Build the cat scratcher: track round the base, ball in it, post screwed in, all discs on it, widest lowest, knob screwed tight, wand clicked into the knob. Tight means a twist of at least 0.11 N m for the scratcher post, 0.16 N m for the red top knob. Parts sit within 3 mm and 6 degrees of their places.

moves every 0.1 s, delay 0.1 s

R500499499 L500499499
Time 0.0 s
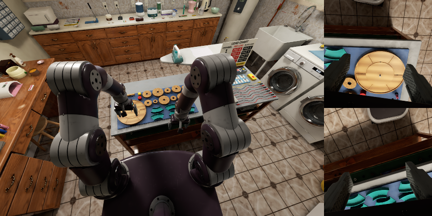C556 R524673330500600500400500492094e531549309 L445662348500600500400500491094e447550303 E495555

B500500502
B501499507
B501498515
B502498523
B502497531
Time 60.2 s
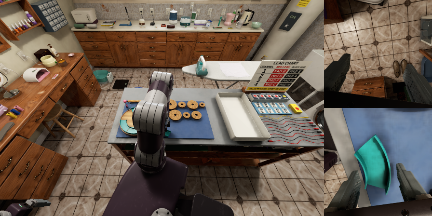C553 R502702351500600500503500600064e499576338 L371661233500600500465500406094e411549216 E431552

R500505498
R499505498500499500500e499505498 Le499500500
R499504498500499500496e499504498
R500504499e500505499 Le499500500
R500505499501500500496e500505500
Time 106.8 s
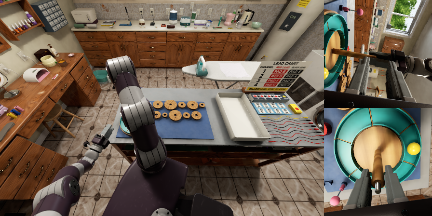C553 R445672377500600500518500402026e464561336 L416666341529500596500400500031e421611250 E431552

R501499498500447500500
R501499499500448500500
R501499499501447500500
R500499499500447500500
R500498498500447500500
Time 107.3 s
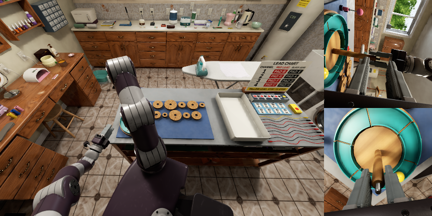C553 R445672377500600500592500461026e464561336 L416666341529500596500400500031e421611250 E431552

R500499499500451501500
R501499499500469501500
R501499499500489500500
hold
R500499498500501500493
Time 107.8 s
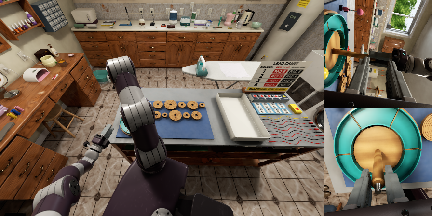C553 R445672376500600500600500508026e464561336 L416666341529500596500400500031e421611250 E431552

hold
hold
R501498499
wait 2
R500499499501500500493
hold
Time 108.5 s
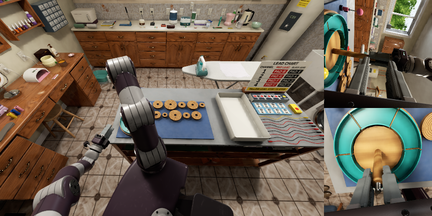C553 R445672377500600500600500507020e464561336 L416666341529500596500400500031e421611250 E431552

R500499499500501500493
R500501499500508500500
R501502499500517500500
R501502499500533500500
R500502499500548500500
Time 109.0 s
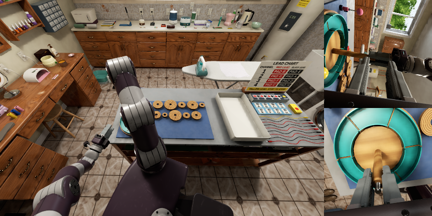C553 R445672377500600500598500480019e464561337 L416666341529500596500400500031e421611250 E431552

R500502499500555500500
R500502499500557500500
R500502499500557500500
R500502499500556500500
R501502499500556500500
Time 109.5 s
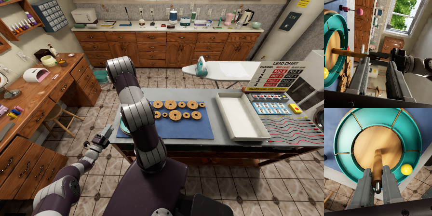C553 R445672377500600500543500410019e464561337 L416666341529500596500400500031e421611250 E431552

R501502499500556500500
R500502499500556500500
R500502499500557500500
R500502499500557500500
R500502499500556500500
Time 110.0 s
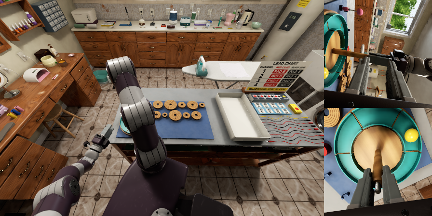C553 R445672377500600500443500418019e464561337 L416666341529500596500400500031e421611250 E431552

R500502499500556500500
R501502499500556500500
R501502499500556500500
R500502499500557500500
R500502499500557500500
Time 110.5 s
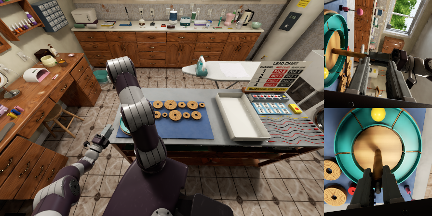C553 R445672377500600500400500507019e464561337 L416666341529500596500400500031e421611250 E431552

R500502499500556500500
R500502499500556500500
R501502499500556500500
R501502499500556500500
R500502499500557500500
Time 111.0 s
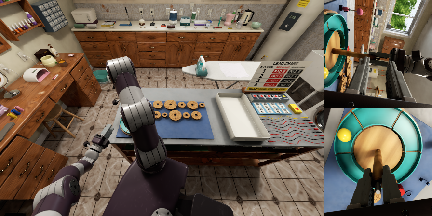C553 R445672377500600500456500590019e464561337 L416666341529500596500400500031e421611250 E431552

R500502499500557500500
R500502499500556500500
R500502499500556500500
R501502499500553500500
R501502499500533500500
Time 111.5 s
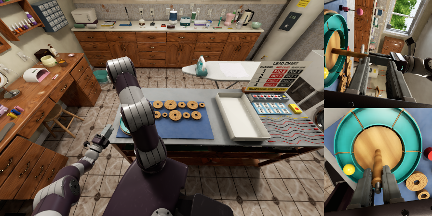C553 R445672377500600500555500583019e464561337 L416666341529500596500400500031e421611250 E431552

R500502499500512500500
hold
hold
R500501499500501500510
R500500499500497500507
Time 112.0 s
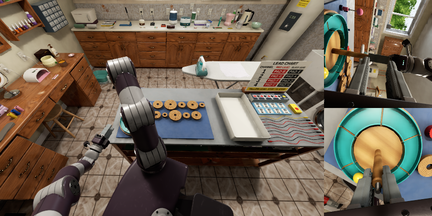C553 R445672377500600500571500571019e464561337 L416666341529500596500400500031e421611250 E431552

R500499499500478500500
R501497498500458500500
R501498498500448500500
R501499498500447500500
R501499499500447500500
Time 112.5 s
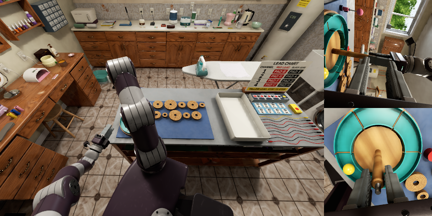C553 R445673377500600500517500599026e464561336 L416666341529500596500400500031e421611250 E431552

R500499499500447501500
R500499499500447501500
R501499498500447500500
R501498498500447500500
R501498499500447500500
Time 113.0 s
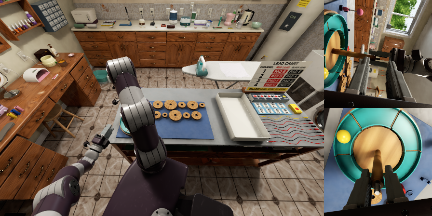C553 R445673377500600500426500568026e464561336 L416666341529500596500400500031e421611250 E431552

R501499499500447500500
R501500499500447500500
R500499499500447500500
R500499498500447500500
R501499498500447500500
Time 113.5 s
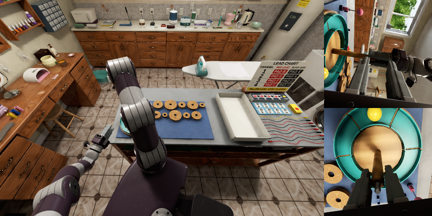C553 R445673377500600500403500475026e465561336 L416666341529500596500400500031e421611250 E431552

R501499499500447500500
R501499499500447500500
R501499499500447500500
R500498499500447500500
R500498499501447500500
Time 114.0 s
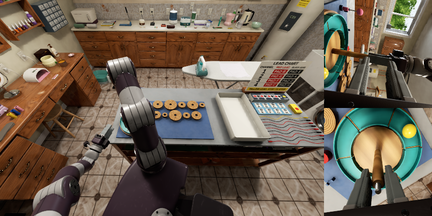C553 R445673377500600500468499405026e465561336 L416666341529500596500400500031e421611250 E431552

R501499498501447500500
R501499498500447500500
R500499499500447500500
R500499499500447500500
R501499499500447500500
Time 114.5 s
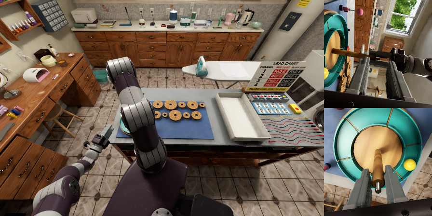C553 R445673377500600500562500422026e464561336 L416666341529500596500400500031e421611250 E431552

R501499499500447500500
R501499498500447500500
R500499498500450500500
R500499499501469500500
R501499499501489501500
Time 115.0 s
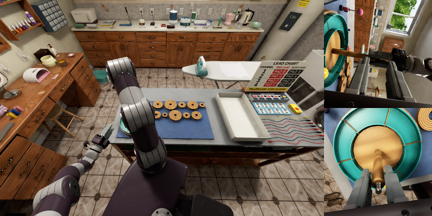C553 R445673377500600500600500504026e464561336 L416666341529500596500400500031e421611250 E431552

hold
R501498499500500500493
hold
R500499499500501500493
hold
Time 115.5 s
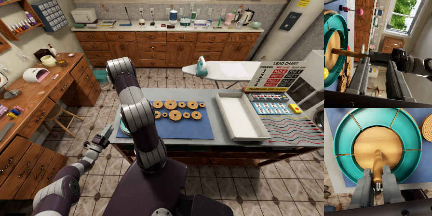C553 R445673377500600500600500508020e465561336 L416666341529500596500400500031e421611250 E431552

R500499498500501500500
R500500498500508500493
R500502499500518500500
R500502499500534500500
R500502499500548500500
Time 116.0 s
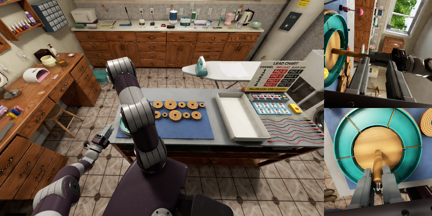C553 R445673377500600500598500480019e464562336 L416666341529500596500400500031e421611250 E431552

R500502499500555500500
R500502499500556500500
R500502499500556500500
R500502499500556500500
R500502499500556500500
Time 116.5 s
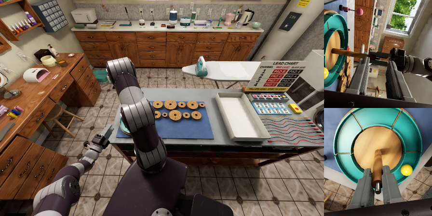C553 R445673377500600500543500410019e464562336 L416666341529500596500400500031e421611250 E431552

R500502499500556500500
R500502499500556500500
R500502499500556500500
R500502499500557500500
R500502499500557500500
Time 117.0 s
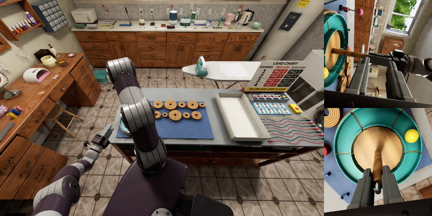C553 R445673377500600500444500417019e464562336 L416666341529500596500400500031e421611250 E431552

R500502499500556500500
R500502499500556500500
R500502499501557500500
R500502499501556500500
R500502499500556500500
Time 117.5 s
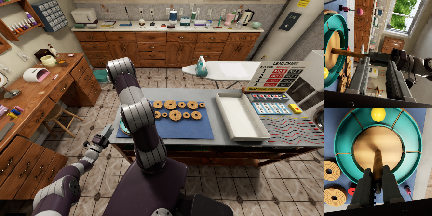C553 R445673377500600500402500518019e464562336 L416666341529500596500400500031e421611250 E431552

R500502499500557500500
R500502499500556500500
R500502499500556500500
R500502499500556500500
R500502499500557500500
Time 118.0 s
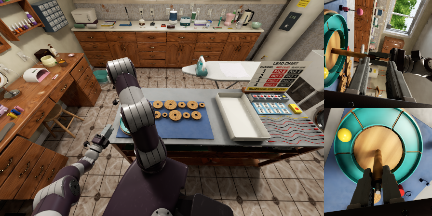C553 R445673377500600500456500590019e464562336 L416666341529500596500400500031e421611250 E431552

R501502499500556500500
R501502499500556500500
R500502499500556500500
R500502499500553500500
R501502499500534500500
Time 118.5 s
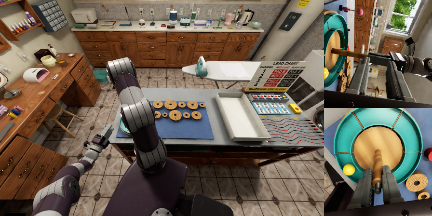C553 R445673377500600500562500578019e464562336 L416666341529500596500400500031e421611250 E431552

hold
hold
hold
R500501499500500500510
R500499499500497500507
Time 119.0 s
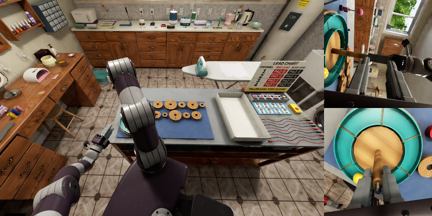C553 R445673377500600500570500571020e464562336 L416666341529500596500400500031e421611250 E431552

R501498499500478500500
R501498498500457500500
R501499497500447500500
R501499498500445500500
R501499499500445500500
